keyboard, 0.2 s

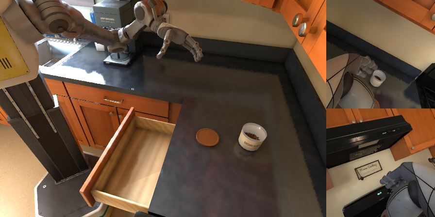R -294 252 74, 92 34 22, 35 -41 -84, 104, tips 9 -10 133, 25 112 135, 7 113 135, -11 113 131. L 67 317 630, 11 53 -84, -97 -13 -20, 104, tips 7 28 125, 25 -128 125, 7 -128 126, -11 -126 123. Camera 1568, 1 67 74, 100 -1 0

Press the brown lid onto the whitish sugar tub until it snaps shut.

L> d20 f41 s6 i3 e1 l2 thumb 1 -5 3 index 0 3 2 middle 0 2 1 ring 0 1 0
